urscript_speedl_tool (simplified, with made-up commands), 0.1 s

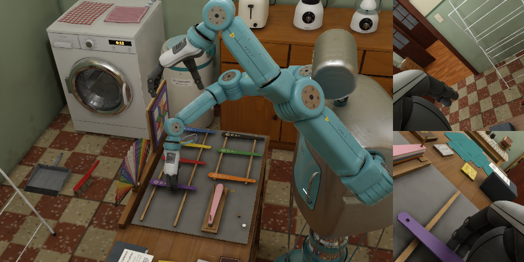R -132 1186 1129, 1 100 -4, -21 -3 -98, 18, tips 15 30 124, 24 63 125, 6 64 125. L -72 589 892, 0 100 0, 99 0 12, 96, tips 15 12 123, 21 -106 124, 4 -106 125. Base. Camera 1225, -3 63 77, 100 4 0

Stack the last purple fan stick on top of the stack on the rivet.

right: speedl(in_tool([0.027, 0.017, -0.169, 0.05, -0.11, 0.88]), a=5)
right: rq_move(245)
right: set_thumb([0.000, 0.000, 0.000])
right: set_index([0.000, 0.000, 0.000])
right: set_middle([0.000, 0.000, 0.000])
left: speedl(in_tool([0.000, 0.000, 0.000, 0.00, 0.00, 0.00]), a=5)
left: rq_move(0)
left: set_thumb([0.000, 0.000, 0.000])
left: set_index([0.000, 0.000, 0.000])
left: set_middle([0.000, 0.000, 0.000])
set_base([0.000, 0.000, 0.00])
